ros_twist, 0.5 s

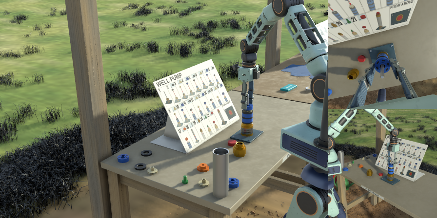R 545 -74 972, 0 1 -100, 38 -92 -1, 50. Base. Camera -872 1195 1656, 81 -46 -35, -51 -86 -4

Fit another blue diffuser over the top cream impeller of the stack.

twist: {linear: {x: -0.002, y: -0.001, z: -0.015}, angular: {x: 0.00, y: 0.00, z: -0.39}}
gripper: {position: 0.041}
cmd_vel: {linear: {x: 0.000, y: 0.000}, angular: {z: 0.000}}
